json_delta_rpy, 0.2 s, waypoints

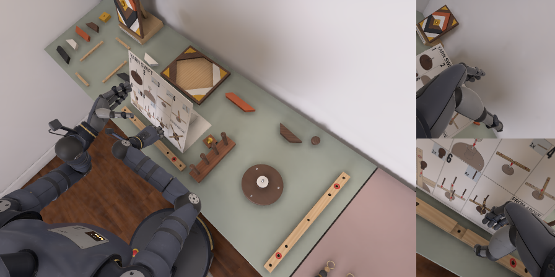R 524 99 82, 7 19 -98, 95 -31 1, 47, tips 15 16 125, 21 77 126, 4 78 125, -12 78 122, -27 79 109. L 537 32 431, 59 -80 -9, -80 -60 3, 96, tips 15 12 123, 21 -106 124, 4 -106 125, -13 -107 122, -28 -104 102. Base. Camera 320 -431 1014, 28 28 -92, 36 -92 -17

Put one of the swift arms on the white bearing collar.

{"right": {"position": {"x": 0.6, "y": 5.6, "z": -9.5}, "rotation": {"roll": 0.2, "pitch": -0.1, "yaw": 0.6}, "grip": 0.48, "thumb": {"thumb_x": 0.0, "thumb_y": 0.1, "thumb_z": 0.0}, "index": {"index_x": 0.1, "index_y": 0.5, "index_z": 0.0}, "middle": {"middle_x": 0.0, "middle_y": 0.1, "middle_z": 0.0}, "ring": {"ring_x": 0.0, "ring_y": 0.4, "ring_z": 0.0}, "little": {"little_x": 0.1, "little_y": 0.3, "little_z": 0.0}}, "left": {"position": {"x": -0.1, "y": -0.5, "z": 0.0}, "rotation": {"roll": 0.0, "pitch": 0.1, "yaw": 0.0}}}
